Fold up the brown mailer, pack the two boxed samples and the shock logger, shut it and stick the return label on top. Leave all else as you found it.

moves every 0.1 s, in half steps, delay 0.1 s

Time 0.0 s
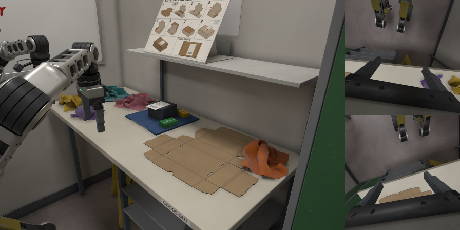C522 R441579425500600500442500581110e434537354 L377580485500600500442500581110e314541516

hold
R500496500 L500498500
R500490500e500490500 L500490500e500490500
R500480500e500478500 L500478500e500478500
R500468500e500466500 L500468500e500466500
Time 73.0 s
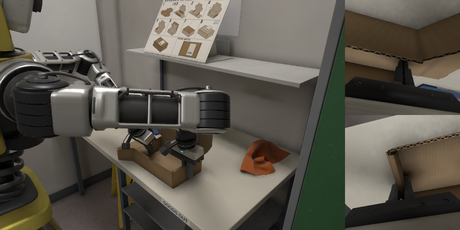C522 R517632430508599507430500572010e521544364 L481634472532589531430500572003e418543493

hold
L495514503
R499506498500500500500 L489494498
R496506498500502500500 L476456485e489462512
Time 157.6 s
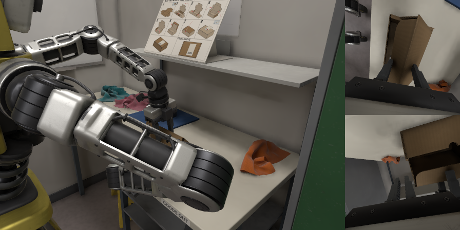C522 R510606414570527566431502573031e516559331 L496603449515598513572480566051e431520476

R542502484458480516500 L493530493520500480500e509478477
R540502484459480517500 L493530493519500481500e512488478
R540502488459480517500 L492530495513502484500e510502486
R538502492458480516526 L495528496511502488500e508516495
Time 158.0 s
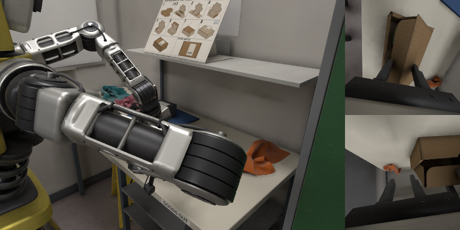C522 R518607411557552563422512561040e515547320 L494608448527593526568462563051e433517472

R533502500461476513500 L495526496507500493500e506522501
R528502503463472512500 L495522496502500499507e503524505
R525502505466468506500e503476505 L494518494496500505500e500518507
R520502509468464502500e505482511 L490514492489500512500e497512509
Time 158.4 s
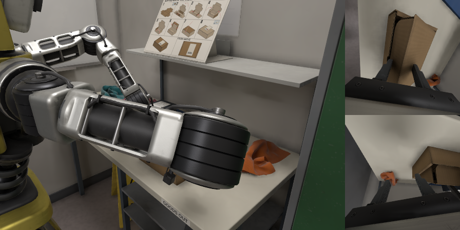C522 R525607411539575554409521536066e514536317 L493613447531591529567458561058e434521472

R517502508469462504500 L489510490480500520500
R518502510471460502500 L490510492475500528500
R518502512469460501500e515484533 L493510493474500529500
R518502512469460501500 L494512494472500530500
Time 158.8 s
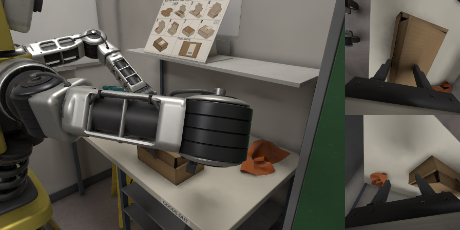C522 R530607414523586545403524504066e517532322 L491615445515598514572480566059e433525476

R516502513471460502500 L495512496472500530500
R517500515471460502500 L496512498474500529500
R517500515469460501500 L499512498478500524500
R519500514469460501500 L499512498483500518500
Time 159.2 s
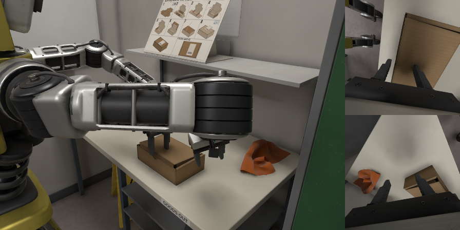C522 R533607417511595529407520470066e520528334 L490617445494600495574508567058e433534476

R520498516471462502500 L500512500490500511500
R520498516471462502500 L500512500
R519500514472460501500
R518498512474464500500 L500500500
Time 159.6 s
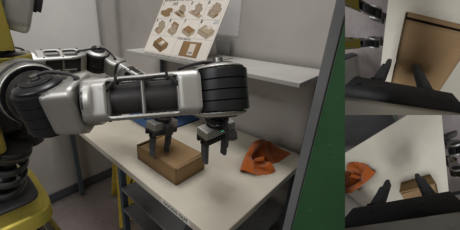C522 R537607420503599510420508441066e522527349 L490618445490599491573514567058e434537475

R513498508484478501500 L500474500502500496500
L500450500507500493500e490456511
L500458500506500494500e493462507
R499500498499500498500 Le498486501
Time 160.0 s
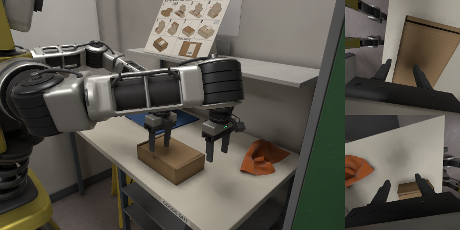C522 R539606421502600503426503433066e522527354 L490611444494600494574508567058e433531477

R500502500 L498500501
hold
hold
hold
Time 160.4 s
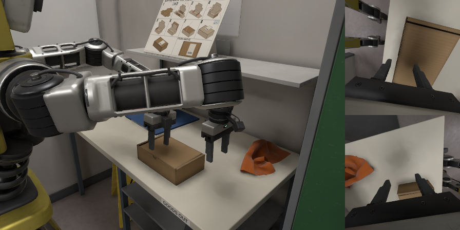C522 R539606421502600502426503433066e522527354 L490611445494600494574509567058e433531477

hold
hold
R502502499
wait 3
L492500553510502486478
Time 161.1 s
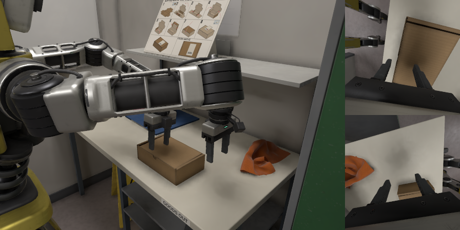C522 R539607421502600502426503433066e522527354 L490611445493600494574509567058e433531477

L483500606519504471500
L479498628522504464500e424460571
L478498627522502464500e423466562
L478498624522502464500e419472555
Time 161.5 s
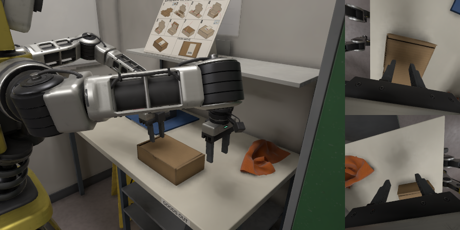C522 R539607421502600502426503433066e522527354 L487611466514599507574484565036e418524491

L478498624522504464500e413496554
L478496624523504466500e408518553
L478496624523502466500e406532547
L478498624524502463500e397544541
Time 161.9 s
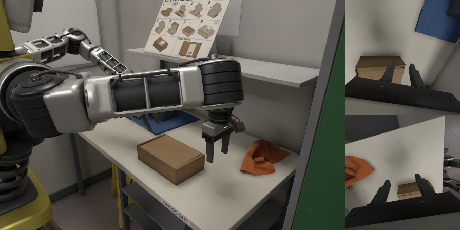C522 R539607421502600502426503433066e522527354 L482610493540589522568455558036e398526502

Re498494501 L478500624524504463500e404550532
L476498625525504465500
L478496624525502465500
L478498624522502464500
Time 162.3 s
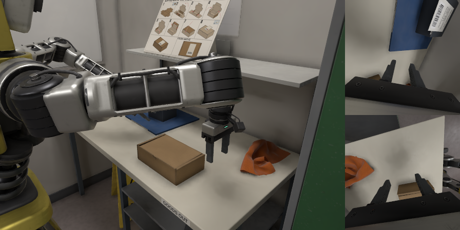C522 R539607421502600502426503433066e522526354 L477610520562570535553429547036e379537507

L479498621522504464500
L478496610521504467500
L480496594519502474500
L486498559511500483500
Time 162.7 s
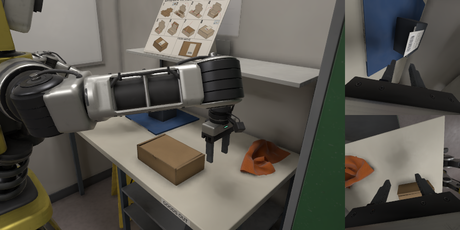C522 R539607421502600502426503433066e522526354 L472609545578546542534412533036e367552505

L493500522505500492500
L501498502
hold
hold
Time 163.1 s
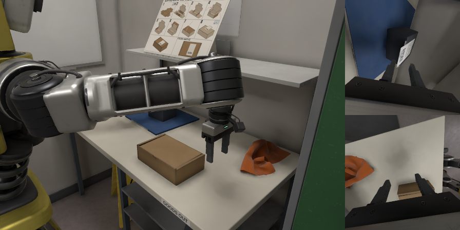C522 R539607421502600502426503433066e522526354 L471609550580541543530409530036e365556504

hold
hold
L501500497
hold
hold
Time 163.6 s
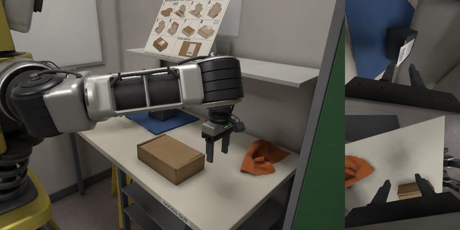C522 R539607421502600502426503433066e522526354 L471609549580541544530409530036e365556504

L509508511
L518514520
R500500500 L522518524500498500500
L520514523
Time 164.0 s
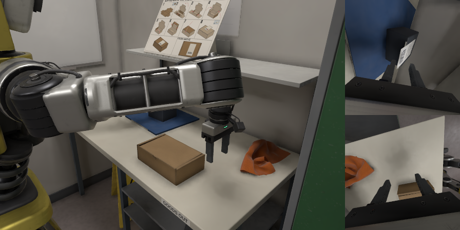C522 R539607421502600502426503433066e522526354 L474611552580541544530409530036e370558504

L512510514
hold
L500498500
L501494502
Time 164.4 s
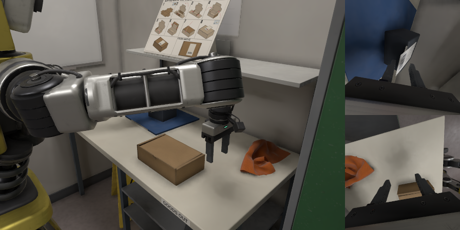C522 R539607421502600502426503433066e522526354 L476613555580541544529409530036e373560503

L502494503
L501496502
hold
L500498500
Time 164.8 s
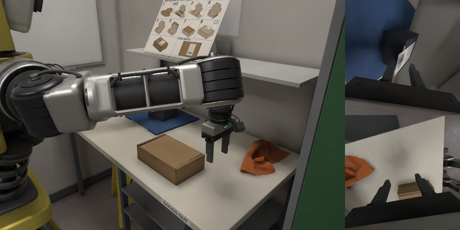C522 R539607421502600502426503433066e522526354 L476612555580541544529409530036e373559503

L500498500500500500464
hold
hold
hold
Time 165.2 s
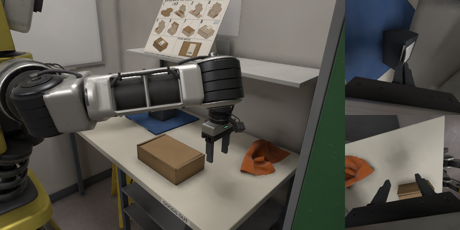C522 R539607421502600502426503433066e522526354 L476612555580541544529409530000e373559504

hold
hold
L502486503
L505474504
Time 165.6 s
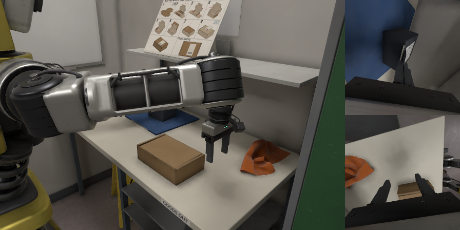C522 R539607421502600502426503433066e522526354 L476611555580541544530409530000e373558504

L509464511
L513462513
L515456516
L518444517
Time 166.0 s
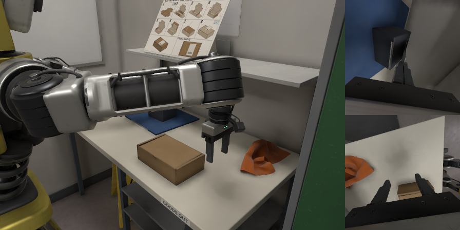C522 R539607421502600502426503433066e522526354 L479602558580541544529409530000e375550506

L517432515
L514430503
L512458456499502503500
L515492409498502504500
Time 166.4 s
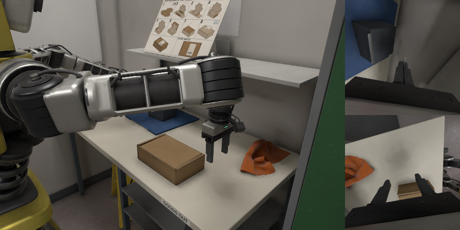C522 R539607421502600502426503433066e522526354 L482589556580541544530410530000e377537507

Re500500500 L517508386496502505500e496482501
L517508384496502505500e506482498
L518510381495502503500e516492499
L517510384495502503500
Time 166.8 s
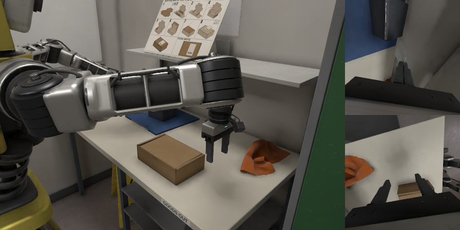C522 R539607421502600502426503433066e522526354 L485591531579545542533412533000e378534507

L517508384498502504500
L519510383498502504500
L519510383495502503500
L517508384495502503500e557504492
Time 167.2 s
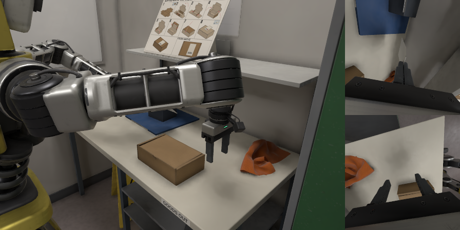C522 R539607421502600502426503433066e522526354 L489593505578548539536413534000e385536506

L518510381496502505500e567504485
L518508381496502505500e571510480
L518510381496502505500e576512474
L517508384497502502500e579514468
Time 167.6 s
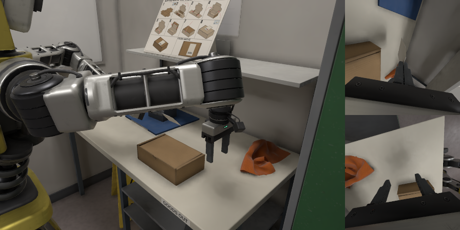C522 R539607421502600502426503433066e522526354 L493595479577552537539416536000e400537502

L518510385495502503500e579520460
L517508391496502505500e576520455
L513506406498502504500e564516459
L511506429498502501500e548516464
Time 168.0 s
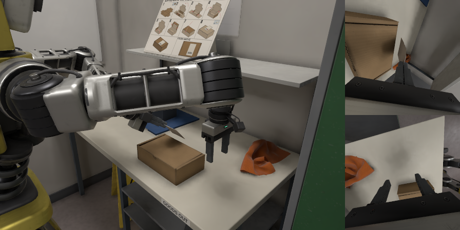C522 R539607421502600502426503433066e522526354 L496597456576555535542418538000e416541493

L507504462e526510478
L502500489
hold
L500500500
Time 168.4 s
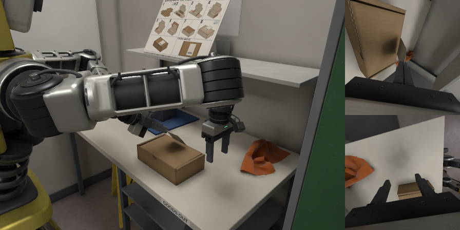C522 R539607421502600502426503433066e522526354 L497597451576555534542418538000e420542490

L500502500
L500508500
L500516500
L500520500
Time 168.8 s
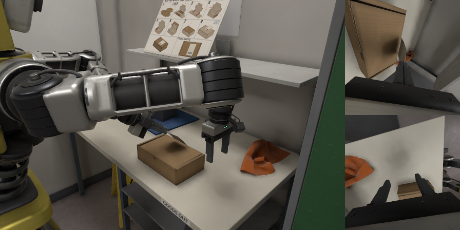C522 R539607421502600502426503433066e522526354 L497599451576555534542418538000e420544490

L498522501
L496522498498500501500
L491520494
L489522490498502504500
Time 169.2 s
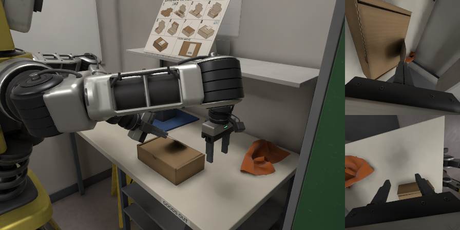C522 R539607421502600502426503433066e522526354 L496603450576556534543418539000e420547490

L489522490
L493522493
L494522494
L494522494
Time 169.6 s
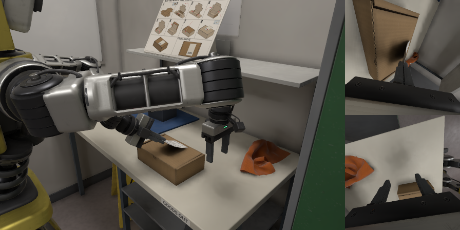C522 R539607421502600502426503433066e522526354 L494608449576557532544419539000e420550489

L494520494502500499500e506512491
L494520494502500496500e505512492
L496520498
L497520499502500496500
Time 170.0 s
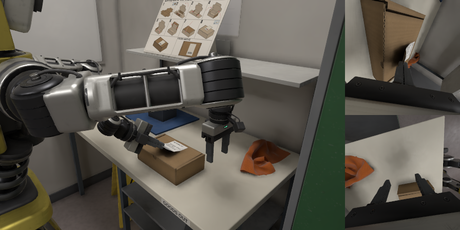C522 R539606421502600502426503433066e522526354 L493613448576555533543418538000e420553488

L499518498503500498510
L499512498502500499509
hold
hold
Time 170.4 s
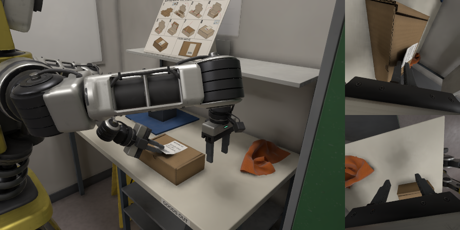C522 R539607421502600502426503433066e522526354 L493615447577554534542417537008e420555487

hold
hold
L489498490
L478498481
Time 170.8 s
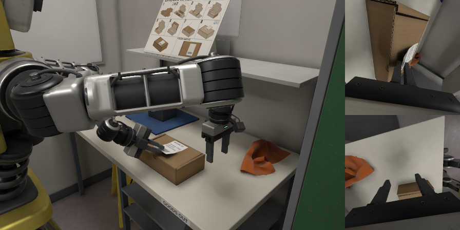C522 R539607421502600502426503433066e522526354 L492615447577554534542417537008e420555487

L472498475
R495500503 L472494480499498503500
R470504527 L462474501495498510500e490474518
R440508551 L453452526491500520540e469442544
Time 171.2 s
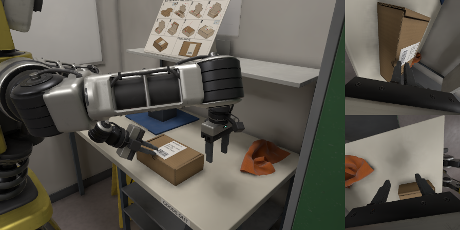C522 R537607423502600502426503433066e522526356 L485613443575557533544419538008e420554488

R424510564 L448450548489500527540e446430559
R423510565 L448458560489500527540e430434558
R425510561 L453472571489500524531e420438552
R425508561 L459486579491500523500
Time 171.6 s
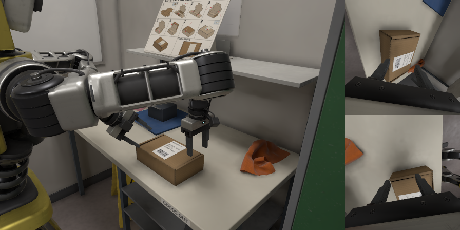C522 R520609437502600502426503433066e520526369 L474604456563572528558432544079e406540499

R426508562 L461494583490500521500
R428512561500502500500e474504567 L462496584490500521500
R432524556 L462498584491500520500
R443534549 L462498584491500520500
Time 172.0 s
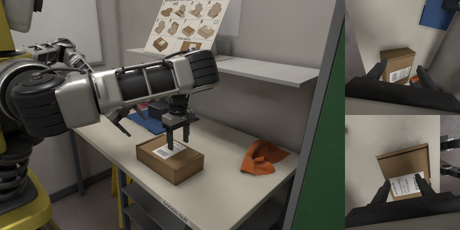C522 R505612450503600501425503433066e514528384 L466603474551583522568445549079e387532506

R466536529 L462498584491500520500
R489530509 L466496577491500520500
R500524500 L478496547
R502516499 L494498516499500506500
